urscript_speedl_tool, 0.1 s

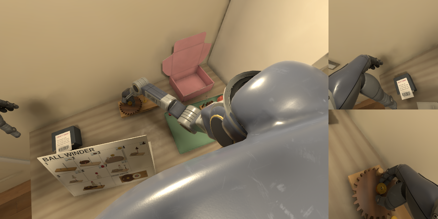R -218 732 437, -2 99 -14, -81 7 58, 33, tips 15 23 124, 24 71 125, 6 70 125, -10 40 66, -21 39 60. L -500 405 176, 0 100 0, 55 0 -84, 96, tips 15 12 123, 21 -106 124, 4 -106 125, -13 -107 122, -28 -104 102. Base. Head -33 62. Camera 795, 0 88 47, 100 0 0

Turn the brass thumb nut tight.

speedl(in_tool([-0.011, 0.007, 0.000, 0.00, 0.00, 0.00]), a=5) # right
rq_move(191) # right
set_thumb([0.000, 0.000, 0.000]) # right
set_index([0.000, 0.000, 0.000]) # right
set_middle([0.000, 0.000, 0.000]) # right
set_ring([0.000, 0.000, 0.000]) # right
set_little([0.000, 0.000, 0.000]) # right
speedl(in_tool([0.000, 0.000, 0.000, 0.00, 0.00, 0.00]), a=5) # left
rq_move(0) # left
set_thumb([0.000, 0.000, 0.000]) # left
set_index([0.000, 0.000, 0.000]) # left
set_middle([0.000, 0.000, 0.000]) # left
set_ring([0.000, 0.000, 0.000]) # left
set_little([0.000, 0.000, 0.000]) # left
set_base([0.000, 0.000, 0.00])
set_head([0.00, 0.00])
